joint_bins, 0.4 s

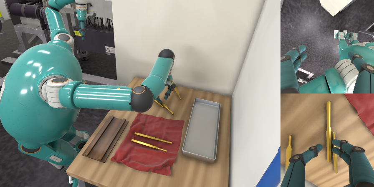R joints 111 61 -70 93 -84 94 40, 547 -165 916, 0 -1 -100, -96 -30 0, 24, tips 0 -21 146, 12 21 147, -12 20 146. L joints 103 128 -28 134 -30 112 -39, 197 327 1101, -10 -1 -99, -1 -100 1, 106, tips 0 62 145, 12 -61 146, -12 -61 146. Torso joints 386. Base. Camera 209 -950 1583, 21 77 -60, 97 -26 1

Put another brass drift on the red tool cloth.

126 127 127 128 127 126 128 50 128 128 128 128 128 128 128 128 128 128 128 128 128 128 128 128 216 128 128 128 128 128 128 128 128 128 128 128 128 128
